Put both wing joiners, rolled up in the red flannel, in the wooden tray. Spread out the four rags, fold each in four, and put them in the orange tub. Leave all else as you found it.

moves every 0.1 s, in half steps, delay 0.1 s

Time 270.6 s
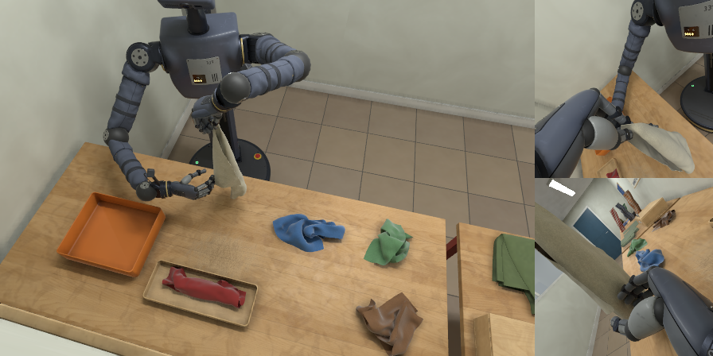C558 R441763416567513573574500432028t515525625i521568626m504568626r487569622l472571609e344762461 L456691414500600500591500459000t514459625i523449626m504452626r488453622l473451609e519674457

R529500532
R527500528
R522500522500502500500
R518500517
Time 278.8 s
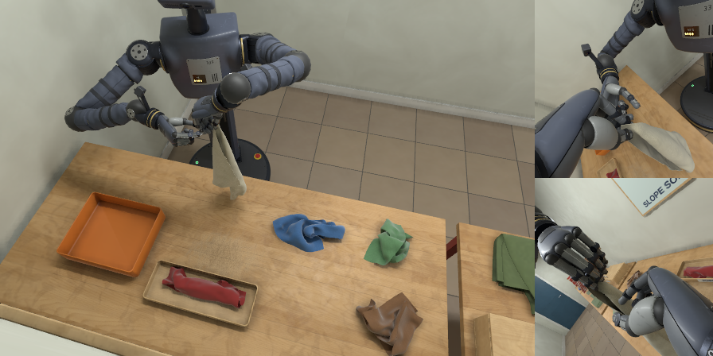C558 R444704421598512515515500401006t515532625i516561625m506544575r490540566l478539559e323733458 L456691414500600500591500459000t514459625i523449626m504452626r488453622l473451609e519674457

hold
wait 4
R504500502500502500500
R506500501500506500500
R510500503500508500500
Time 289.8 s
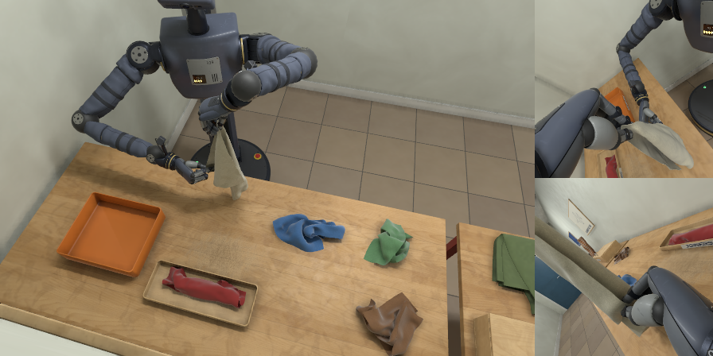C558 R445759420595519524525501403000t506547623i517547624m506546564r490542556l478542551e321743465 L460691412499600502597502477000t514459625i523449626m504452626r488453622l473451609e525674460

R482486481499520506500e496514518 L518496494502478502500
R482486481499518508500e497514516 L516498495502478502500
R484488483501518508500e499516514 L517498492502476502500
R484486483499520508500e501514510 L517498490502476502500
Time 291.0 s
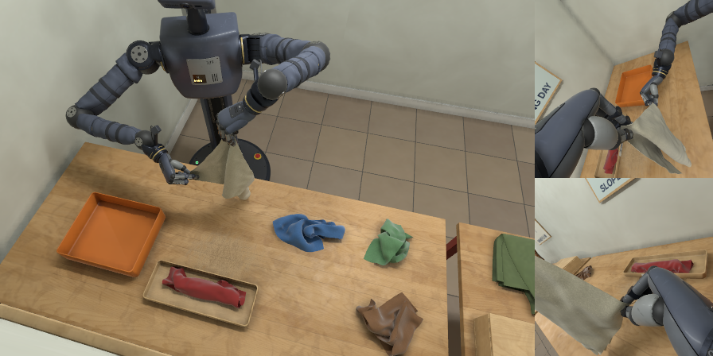C558 R433749404590543496496499400000t506547623i518547624m506546564r490542556l478542551e318737465 L471690402492599506596506527000t514459625i523449626m504453626r488453622l473451609e535673466

R484474473500492520500 L518504472502478504500
R484476475500492520500 L516502473504476504500
R484476473500492518500 L516504473504476504500
R486476473500492518500 L515506471502478502500
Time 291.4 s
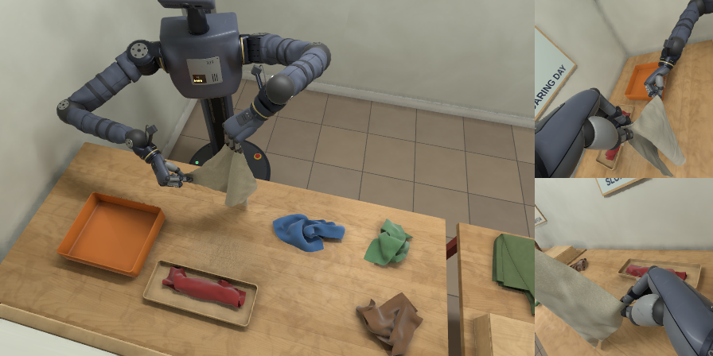C558 R429744398583556501503499400000t506547623i518547624m506546564r490542556l478542551e318725461 L475691396488599507590508543000t515459625i523449626m504453626r488453622l473451609e536674466

R485474471500490520500 L517508468502478504500
R485474469500492520500 L515510467502478504500e498498500
R487472465498494518500 L515514465502478504500
R487472463496494518500e518468478 L513516465502478504500
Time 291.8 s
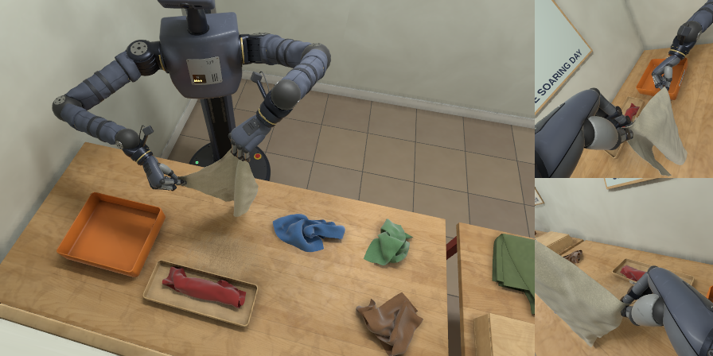C558 R425740392574567506509499400000t506547623i518547624m506546564r490542556l478542551e320718457 L478693390484598507581509558000t515459625i523449626m504453625r488453622l473451609e536675466

R486470459494494519500 L513518463503478506500
R486470455492494519500 L515518461501478506500
R488470453489494517500 L515518461501478506500
R488468453489494517500 L513518461500478504500
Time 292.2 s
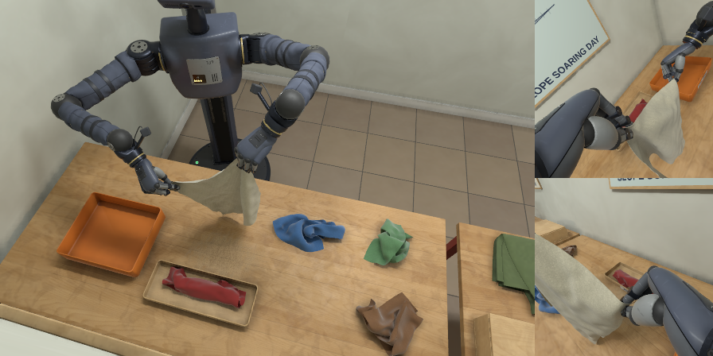C558 R422734383564576506514496401000t506547623i518547624m506546564r490542556l478542551e324712453 L481697381479598506570511571000t515459625i523449626m504453625r488453622l473451609e535676465

R488470453491496517500 L511520461502478504500
R488470451491496517500 L511522461503478506500
R490472451491496517500 L512526457501478506500e489506491
R491474449491496517500 L514528451500478504500
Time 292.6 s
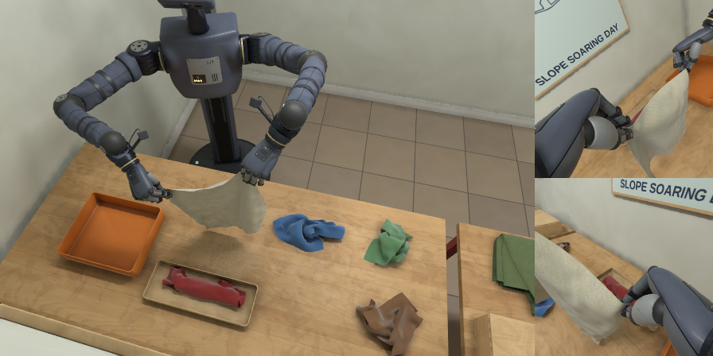C558 R419728373554584503519492402000t506547623i518546624m506546563r490542556l478542551e330708448 L483701373474597504557512581000t515459625i523449626m504453625r488453622l473451609e533679462

R495476448491494517500 L512530449500478504500
R497478446491494515500 L507536447498480504500
R497478446491496513500e544476476 L507538447498482504500
R499480448491496513500 L508536449498482504500
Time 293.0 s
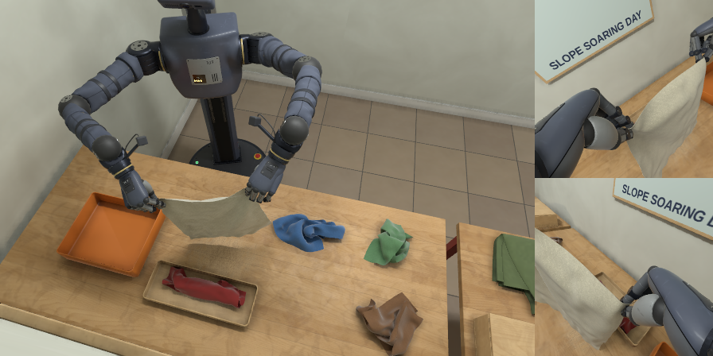C558 R417723361544590500524488404000t506547623i518546624m506546563r490542556l478542551e338704442 L486708361471596500543514589000t515459625i523448626m504453625r488453622l473451609e528682458

R500480452493496513500 L506532453498484504500
R500484460493496511500 L504528459498486502500
R499486468495496508500 L503524470500488502500
R498490476497498506500 L502514478500492502500
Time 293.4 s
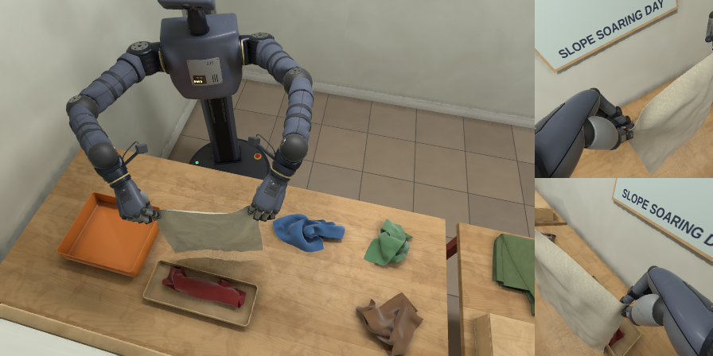C558 R417719351536593497529486405000t506547623i518546624m506546563r490542556l478542551e348700438 L487715351468595496532515594000t515459625i523448626m504453625r488453622l473451609e521688453

L501506488
R500500498 L500502498498498500500
L502500502
hold
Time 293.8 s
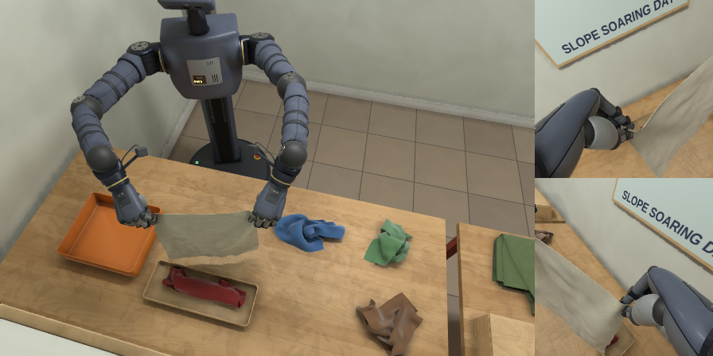C558 R417718347533594496530485406000t506547623i518546624m506546563r490542556l478542551e352699437 L487717348467594494528515595000t515459625i523448626m504453625r488453622l473451609e517690451

L500498500
hold
hold
hold
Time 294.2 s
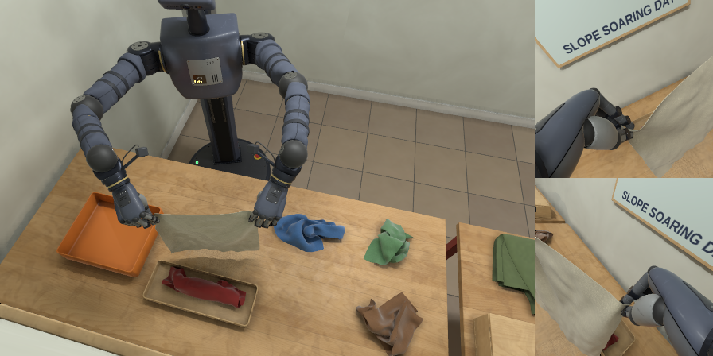C558 R417718347533594496530485406000t506547623i518546624m506546563r490542556l478542551e352699437 L487717348468594494528516595000t515459625i523448626m504453625r488453622l473451609e518690451

hold
hold
hold
hold
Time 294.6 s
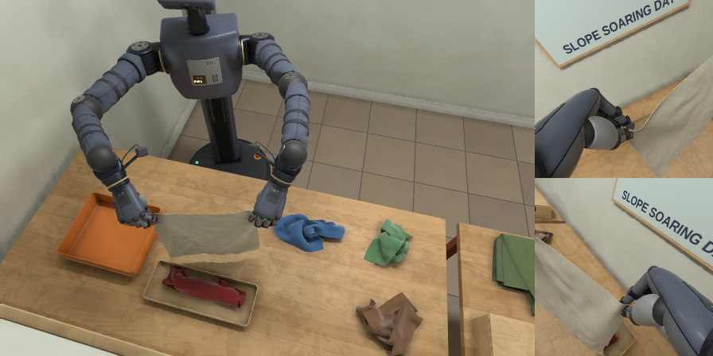C558 R417718348533594496530485406000t506547623i518546624m506546563r490542556l478542551e351699437 L487717348468594494528516595000t515459625i523448626m504453625r488453622l473451609e518690451

hold
hold
hold
hold
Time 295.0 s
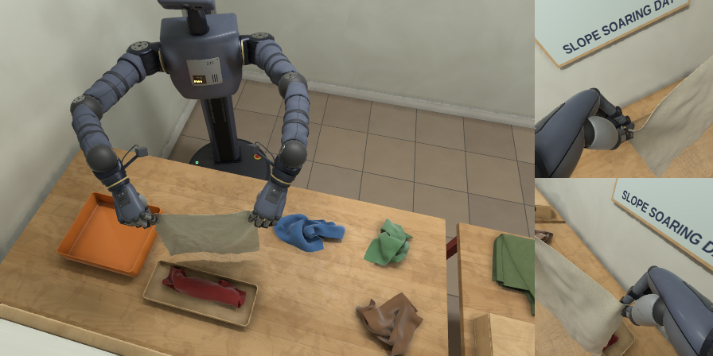C558 R417718348533594496530485406000t506547623i518546624m506546563r490542556l478542551e351699437 L487717348468594494528516595000t515459625i523448626m504453625r488453622l473451609e518690451

hold
hold
hold
hold
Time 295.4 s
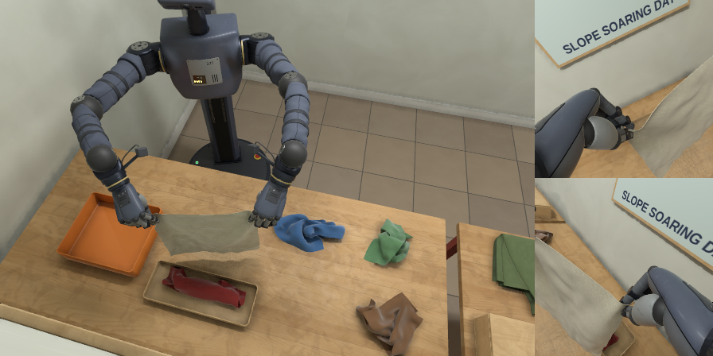C558 R417718347533594496530485406000t506547623i518546624m506546563r490542556l478542551e351699437 L487717348468594494528516595000t515459625i523448626m504453625r488453622l473451609e518690451

hold
hold
hold
hold
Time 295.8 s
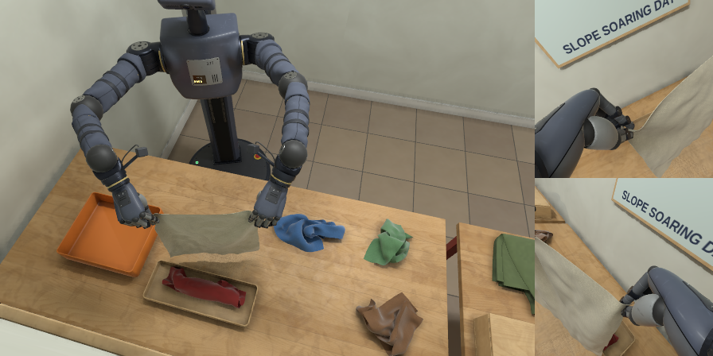C558 R417718347533594496530485406000t506547623i518546624m506546563r490542556l478542551e351699437 L487717348468594494528516595000t515459625i523448626m504453625r488453622l473451609e518690451

hold
hold
hold
hold
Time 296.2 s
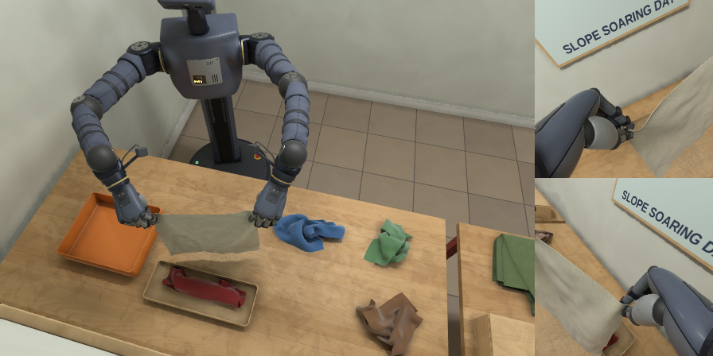C558 R417718348533594496530485406000t506547623i518546624m506546563r490542556l478542551e351699437 L487717348468594494528516595000t515459625i523448626m504453625r488453622l473451609e518690451

R498512502498500502500 L500514502500500498500e510496503
R498528504498500504500 L501528506500500496500
R499542510498500504500 L501540510500500496500
R499548514497502506500 L501550514500500496500
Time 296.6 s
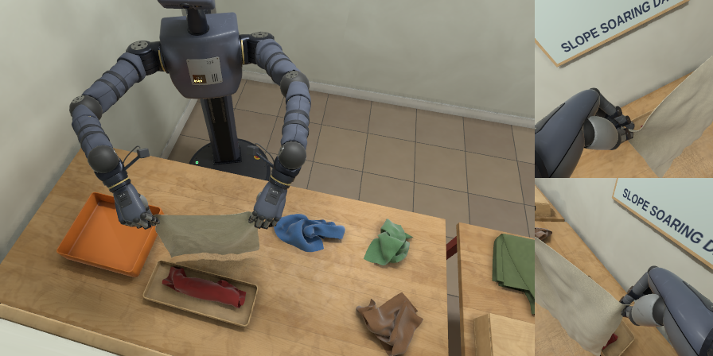C558 R417721348532595495530485406000t506547623i518546624m506546563r490542556l478542551e350700437 L487720349469595494528515595000t515459625i523448626m504453625r488453622l473451609e520689452

R500550522 L502554520500500496500
R499552530498500504500 L500552528500500496500
R497548536 L499548536
R500544540e465512517 L500544542e545492528
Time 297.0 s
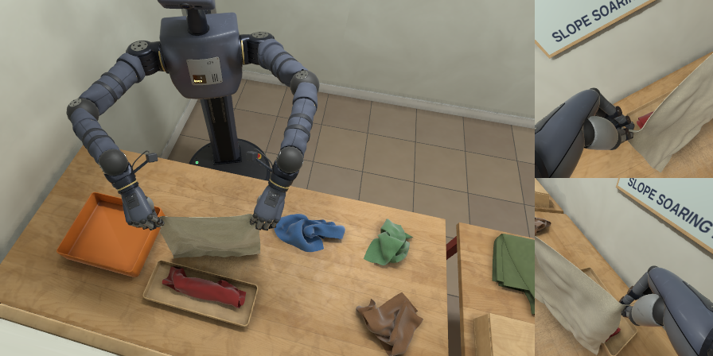C558 R416732352528596493530484406000t506547623i518546624m506546563r490542556l478542551e344705439 L488731353472596494529515595000t515459625i523448626m504453625r488453622l473451609e529692455

R500542544 L502542544
R500542544 L500542544
R498542544 L500542544
R498542544 L500542544
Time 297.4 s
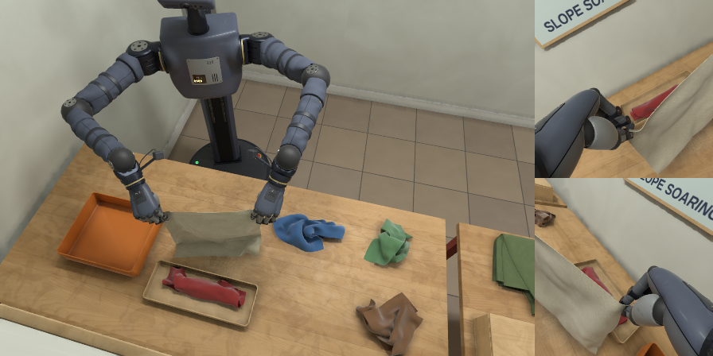C558 R416741361528596493530484406000t506547623i518546624m506546563r490542556l478542551e337708443 L488741362472596493529515595000t515459625i523448626m504453625r488453622l473451609e538691461

R500544544 L500540544
R500542544 L500540546
R500542544 L500542546
R500540544 L500542544
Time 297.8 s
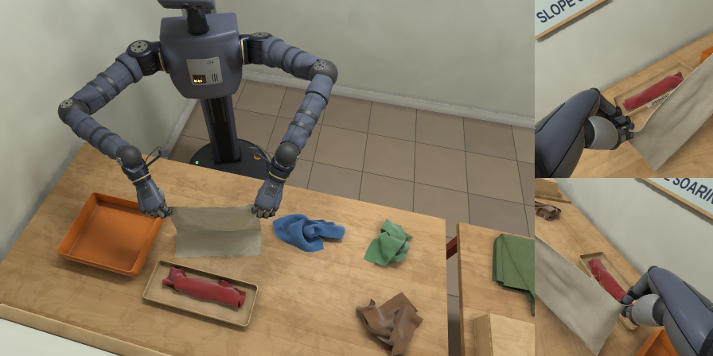C558 R416750371528596493530484406000t506547623i518546624m506546563r490542556l478542551e331712447 L487750371472596493529515595000t515459625i523448626m504453625r488453622l473451609e544690466

R498542544 L500542544
R498542544e481512516 L500542544e522508518
R500542544 L498542546e526524518
R500542544 L500542546e528532520
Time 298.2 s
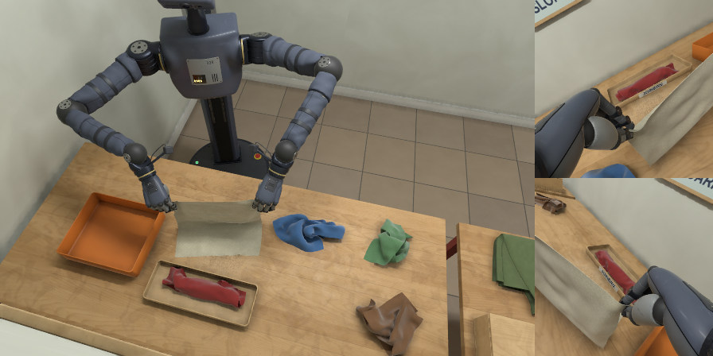C558 R416760380528596493530484406000t506547623i518546624m506546563r490542556l478542551e327716451 L487759381472596493529515595000t515459625i523448626m504453625r488453622l473451609e549690471

R500542544 L500542544e526528522
R500542544 L500542544e526536522
R498542544 L500540546e524534522
R500542546 L500540546e522530522
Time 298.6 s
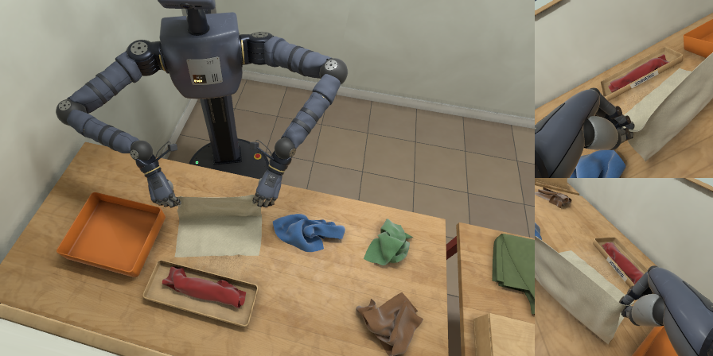C558 R416769390528596493530484406000t506547623i518546624m506546563r490542556l478542551e323720454 L487768391472596494529515595000t515459625i523448626m504453625r488453622l473451609e555697475

R500540546 L500540546
R500540544 L500542546
R500542544 L500542546
R498542544 L500540544
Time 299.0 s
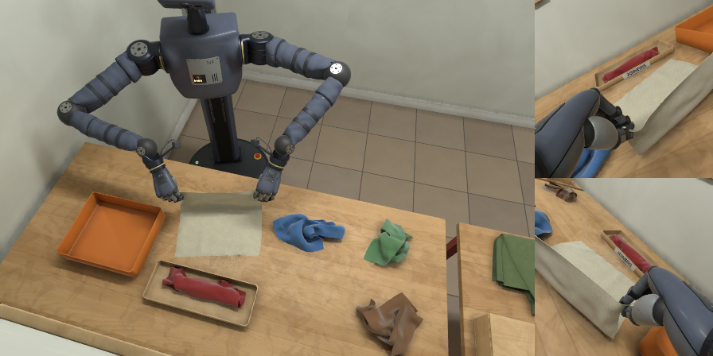C558 R416777400528596493530484406000t506547623i518546624m506546563r490542556l478542551e321725458 L487777401472596494529515595000t515459625i523448626m504453625r488453622l473451609e559704480

R498540546 L500540546
R500540546 L500542546
R500540546 L500540546
R500538546 L500538548
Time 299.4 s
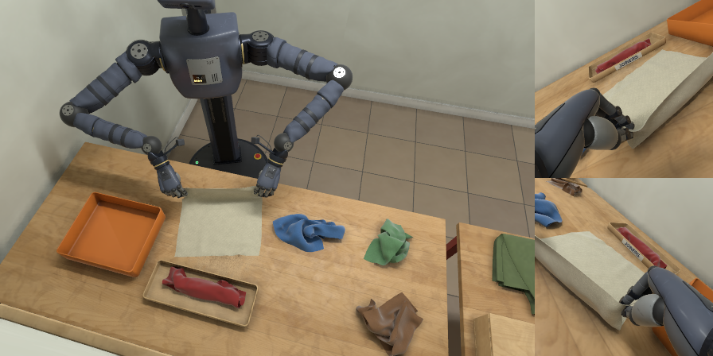C558 R415786409528596493530484406000t506547623i518546624m506546563r490542556l478542551e319730462 L487786410472596494529515595000t515459625i523448626m504453625r488453622l473451609e563712486

R500536548e493516515 L498536550
R498534548 L498534550
R498530546 L500530546
R500526542 L500524540
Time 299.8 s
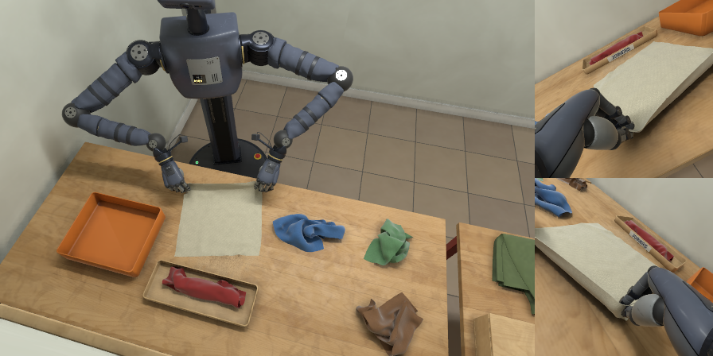C558 R415794420528596493530484406000t506547623i518546624m506546563r490542556l478542551e317734465 L487794421472596494529515595000t515459625i523448626m504453625r488453622l473451609e566719493

R499520532 L501518532
R500514524 L500514524
R499506512 L499508514
hold
